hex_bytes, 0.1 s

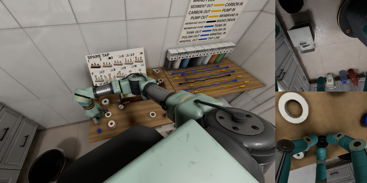R -263 637 304, 0 100 0, -65 0 -76, 17, tips 0 -15 147, 16 9 146, -14 8 147. L -493 314 -7, 0 100 0, 85 0 53, 142, tips 0 82 147, 71 -41 147, -71 -41 147. Base. Head -32 50. Camera 652, 0 77 64, 100 0 0

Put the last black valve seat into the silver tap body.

800800800800800800FCA800800800800800800800800800800800800800800800000800800800800800800800800800800800800800800
